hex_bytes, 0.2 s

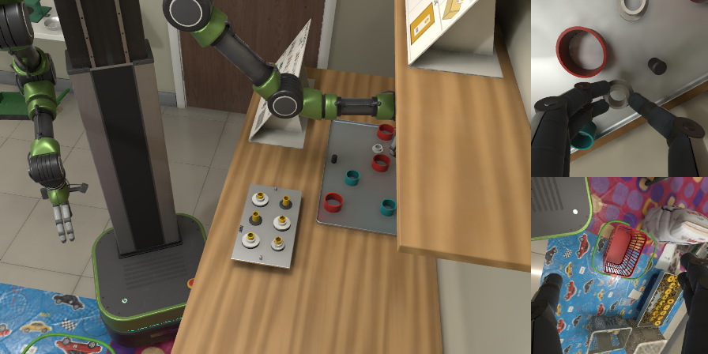R -563 1228 973, 10 94 -33, 29 -34 -89, 126, tips 0 -75 146, 12 74 147, -12 74 147. L 484 1124 1216, 0 100 0, 78 0 63, 19, tips 0 18 144, 12 -19 146, -12 -18 146. Base. Camera 2012, 2 72 70, 100 -3 0

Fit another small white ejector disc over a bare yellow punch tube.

8008008008008008000008008008008008008008008008008555C778F7FA7FA906F72800800800800800800800800800800800800
